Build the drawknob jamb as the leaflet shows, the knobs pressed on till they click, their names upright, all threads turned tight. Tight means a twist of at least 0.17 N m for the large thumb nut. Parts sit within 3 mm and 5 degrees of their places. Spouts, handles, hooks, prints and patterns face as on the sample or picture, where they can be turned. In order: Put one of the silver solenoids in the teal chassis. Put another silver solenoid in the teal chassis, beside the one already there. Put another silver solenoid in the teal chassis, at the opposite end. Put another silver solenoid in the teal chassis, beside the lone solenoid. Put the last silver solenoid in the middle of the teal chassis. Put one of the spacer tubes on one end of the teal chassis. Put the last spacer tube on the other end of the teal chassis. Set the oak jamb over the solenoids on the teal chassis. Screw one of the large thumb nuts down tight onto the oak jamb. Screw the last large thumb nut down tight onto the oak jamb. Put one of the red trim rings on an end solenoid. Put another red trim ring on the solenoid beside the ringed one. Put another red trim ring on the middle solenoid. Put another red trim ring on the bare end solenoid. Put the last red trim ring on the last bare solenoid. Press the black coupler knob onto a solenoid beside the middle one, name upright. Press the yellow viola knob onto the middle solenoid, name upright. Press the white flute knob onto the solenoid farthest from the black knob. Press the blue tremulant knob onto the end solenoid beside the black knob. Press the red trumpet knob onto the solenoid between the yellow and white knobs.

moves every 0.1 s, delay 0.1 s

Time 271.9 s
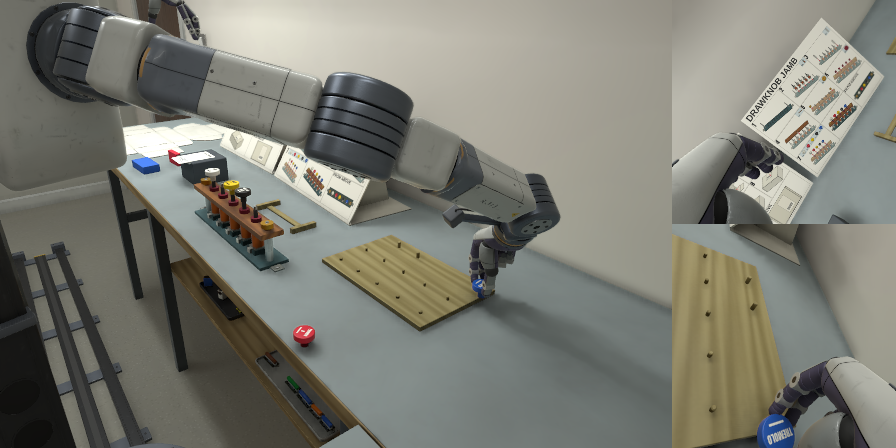C524 R563613442500600500502500600027t515526624i525567626m507567625r490541557l479541552e505529381 L391518596500600500401500487096t515512623i521394624m504394625r487393622l472396602e304510564

R453484521500481500500i497482494r499501499l500501499
R452486523500479500500
R451486523500479501500
R451487522500479501500e500493498
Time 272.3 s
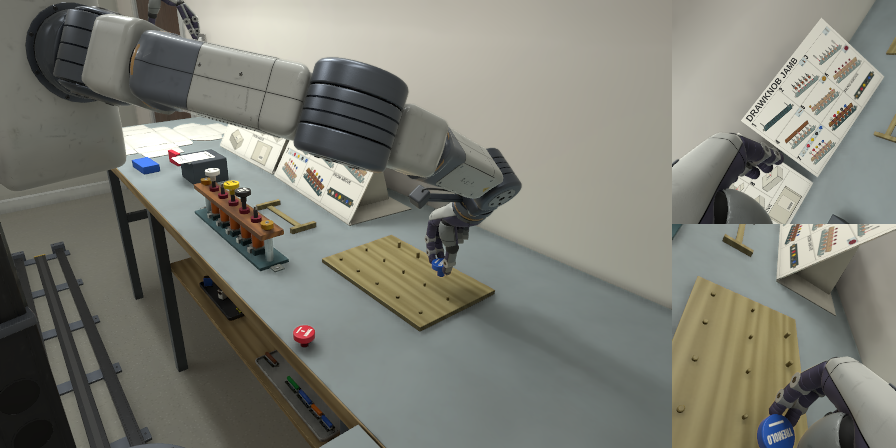C524 R545607450501600500477500597027t515526624i525567626m507567625r490542556l478542551e503525375 L391518596500600500401500487096t515512623i521394624m504394625r487393622l472396602e304510564

R451487522501479501500
R451487523501479500500
R450487523500479501500
R451487522500479501500
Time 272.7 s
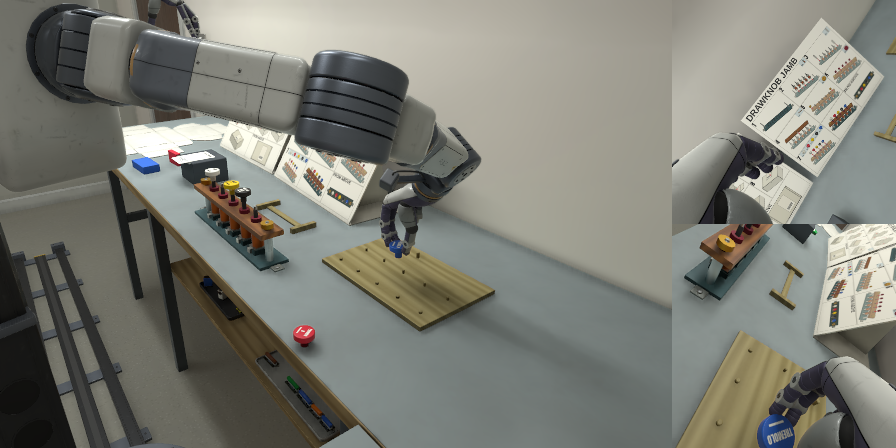C524 R526602459501600501451500587027t515526624i525567626m507567625r490542556l478542551e503523375 L391518596500600500401500487096t515512623i521394624m504394625r487393622l472396602e304510564

R451488522500479501500
R451488522500479500500
R450487523500479500500e508500519
R451487523500479500500e509500523
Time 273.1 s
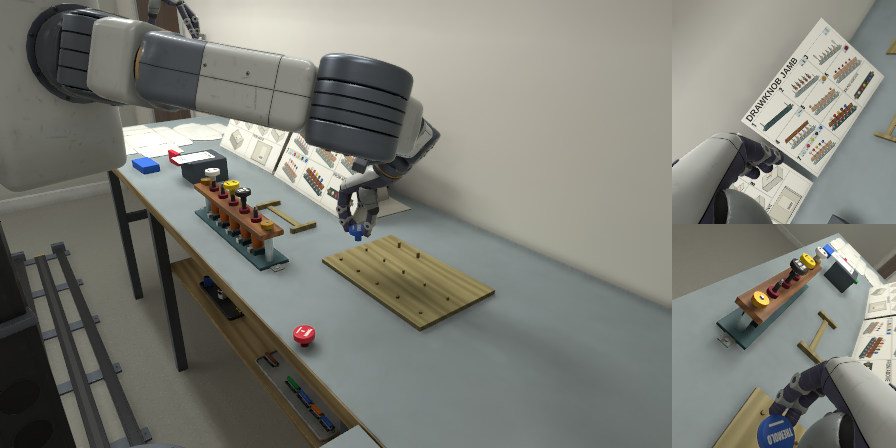C524 R507597468500600500429500570027t515526624i525567626m507567625r490542556l478542551e505524379 L391518596500600500401500487096t515512623i521394624m504394625r487393622l472396602e304510564

R450487523500479501500t505530489r500501500e510499528
R450488522500479501500
R451487523500479501500
R451487522500479500500
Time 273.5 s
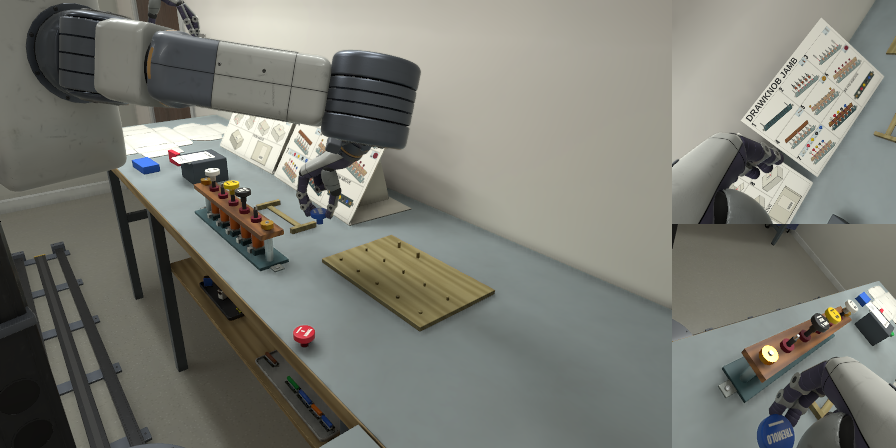C524 R488592477500600500412500548027t515526624i525567626m507567625r490543556l478542551e508523388 L391518596500600500401500487096t515512623i521394624m504394625r487393622l472396602e304510564

R451488523500479500500
R450489523500479500500
R451490522500480501500e504501548
R455493520500484500500
